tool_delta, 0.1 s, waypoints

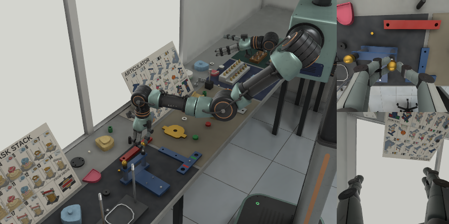R 266 885 1768, -90 25 36, -35 12 -93, 126, tips 0 -75 146, 12 74 147, -12 74 147. L -104 1079 1247, -1 100 -1, 64 2 77, 10, tips 0 14 144, 12 -13 146, -12 -13 146. Base. Camera 2019, 0 59 81, 100 0 0

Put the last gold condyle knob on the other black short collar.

R500500500500501500500t500500500 L500500500500500498490t500482492i500514494m500514494 B499501500
